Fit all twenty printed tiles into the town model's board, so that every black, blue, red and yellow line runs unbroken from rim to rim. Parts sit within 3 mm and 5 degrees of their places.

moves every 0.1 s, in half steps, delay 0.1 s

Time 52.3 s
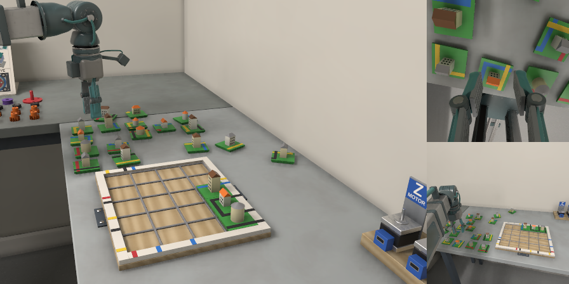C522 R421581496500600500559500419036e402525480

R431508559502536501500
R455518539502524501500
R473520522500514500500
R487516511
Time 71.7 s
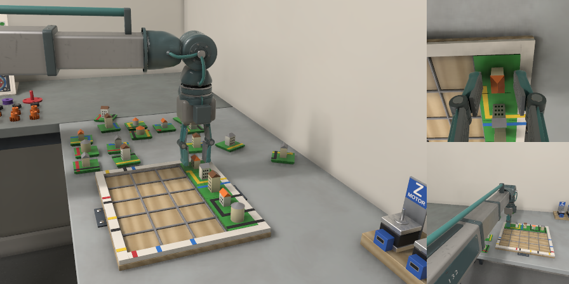C522 R491590449500600500593500537036e467534443

R497440528500520500500
R493460553500538500500
R489480582500558500500
R484492609500574500500
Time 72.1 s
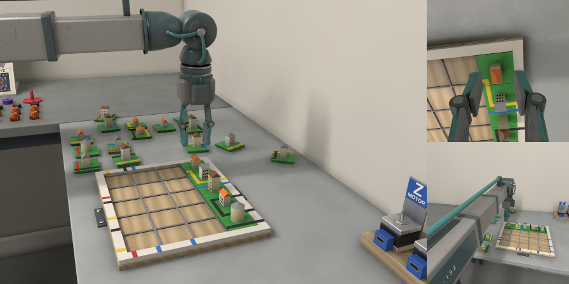C522 R490581454500600500596500526036e466526446

R482498628500586500500
R481500639500592500500
R480500645500596500500
R479500647500596500500
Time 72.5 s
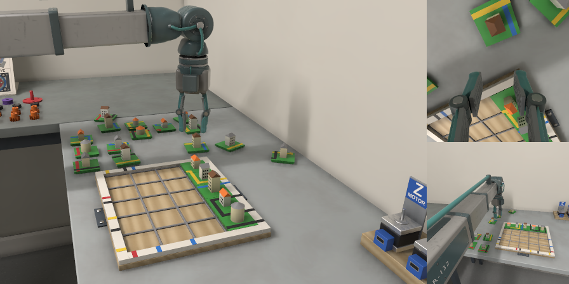C522 R488581473500600500599500483036e465525462

R478500649500596500500
R479500647502596501500
R480500645502596501500
R482502633502590501500
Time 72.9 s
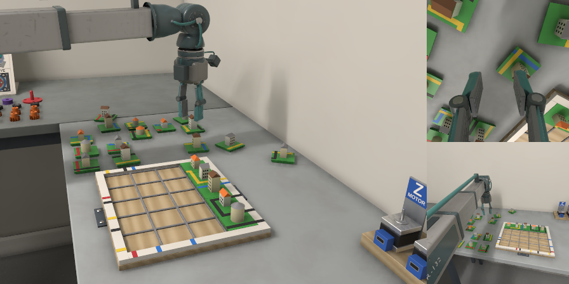C522 R485581496500600500578500437036e463525482

R484504616500580500500
R488510588500562500500
R492518559500542500500
R494520533503526499500
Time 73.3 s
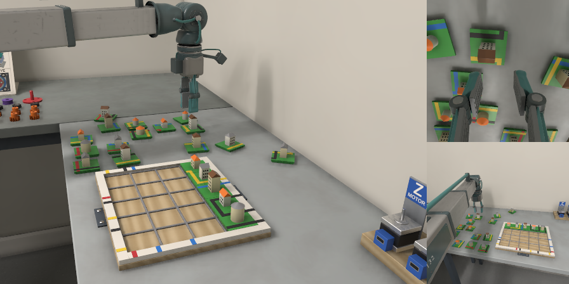C522 R483582513500600499546500411036e462525499

hold
hold
hold
R500500500500500500500
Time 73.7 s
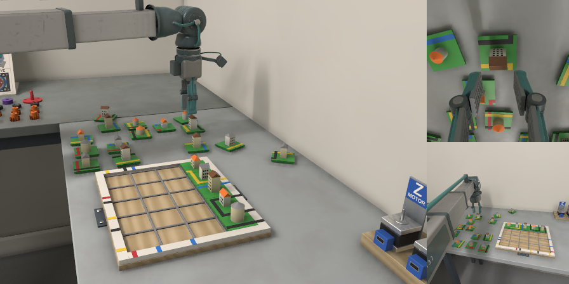C522 R483584516500600501539500408036e462527502

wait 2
R507514504
R513532505
R517550507
R517560507
R512554504
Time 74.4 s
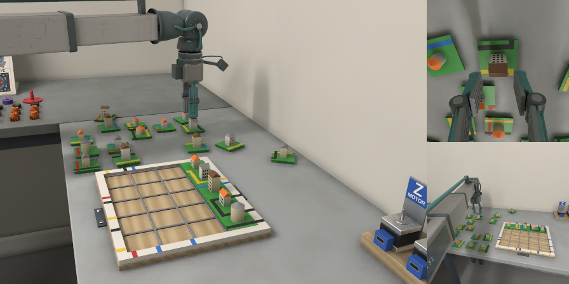C522 R484587516500600500539500408036e463531503

R506542501
R504526502
hold
R500508500
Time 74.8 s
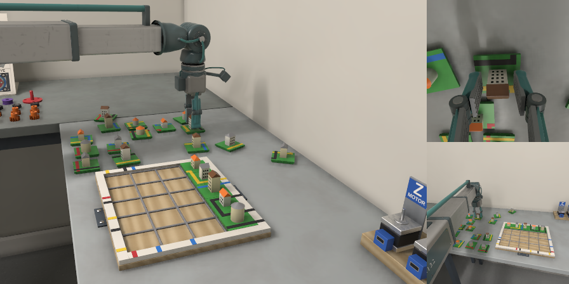C522 R486595517500600500539500408036e465537503

hold
R500502500500500500464
hold
R500500500
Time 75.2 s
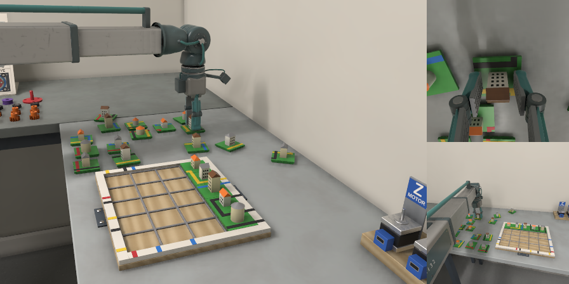C522 R486596517500600500539500408036e465538503

hold
hold
hold
hold
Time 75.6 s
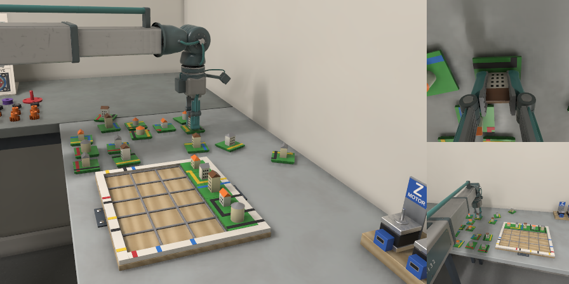C522 R486596517500600500539500408020e465538503

hold
R500486500
R500470500
R501438498
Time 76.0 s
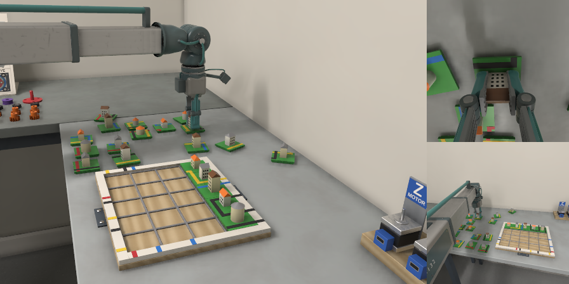C522 R486595517500600500539500408020e465538503

R501414494
R502406479
R504416457
R509442426
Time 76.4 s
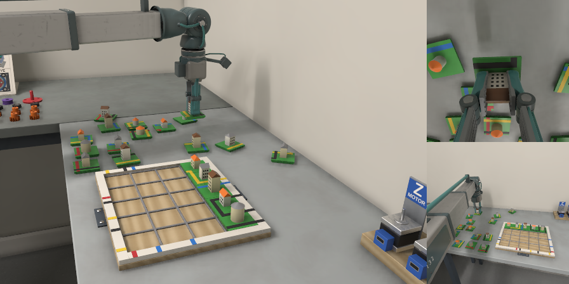C522 R486583516500600500539500408020e465528502

R511468397
R514486374
R516494357
R517498351
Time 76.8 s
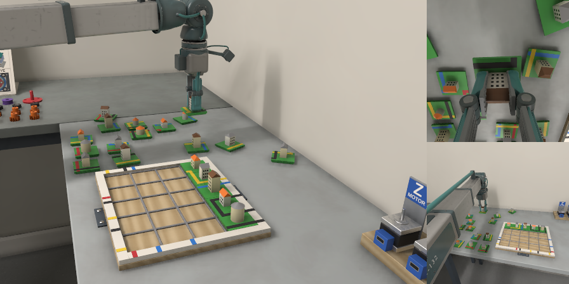C522 R487577500500600501539501408020e465522490

R519500347
R517500346497502501500
R517500346
R517500346
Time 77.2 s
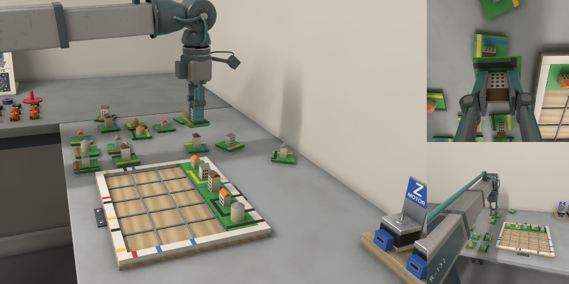C522 R490577477500600501539501408020e467522470

R517500346
R517500346
R517500346
R519500347500502500500
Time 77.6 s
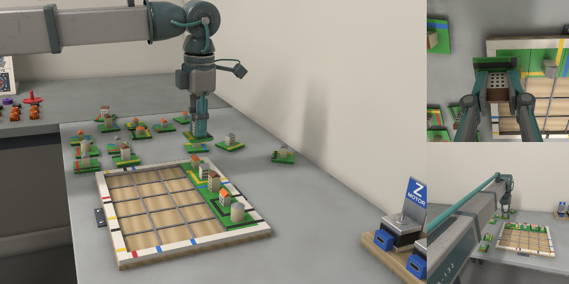C522 R492577454500600500538500408020e468522450

R519500347
R519500347
R517500346
R517500346
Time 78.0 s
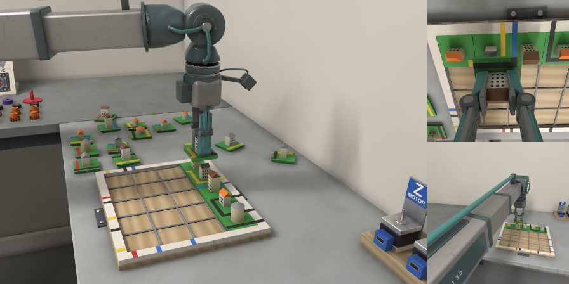C522 R495577430499600501538501407020e470522429

R517500346
R518500354
R517502364
R513508389498502499500
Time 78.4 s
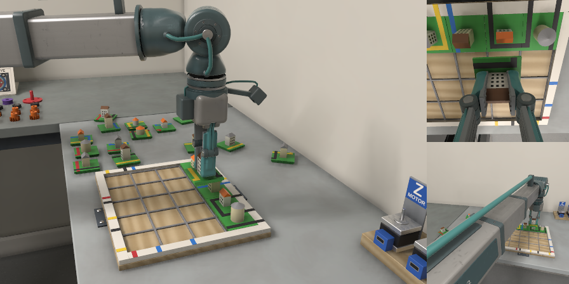C522 R497577407500600501538501407020e472522409

R508520416
R505542448
R503560472
R501562489
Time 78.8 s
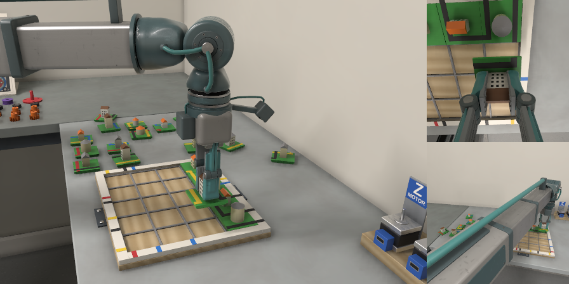C522 R498581394500600500537500407020e473524396

R500554496
R500534500
hold
hold
